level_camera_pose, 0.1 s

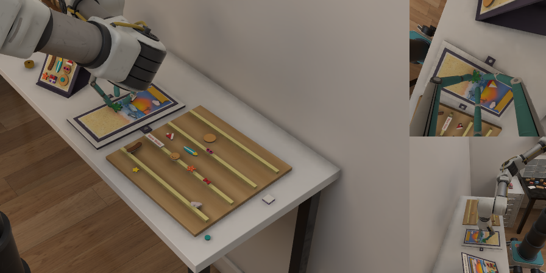R -225 887 1196, 0 100 -1, 78 1 62, 31, tips 0 -22 199, 19 11 199, -19 11 199. Base. Camera 925, 0 65 76, 100 0 0
R444722549500600499578501562031t500500500i500500500m500500500 B500500500

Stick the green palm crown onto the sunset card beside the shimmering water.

R444722548500600498578502562031m499500500
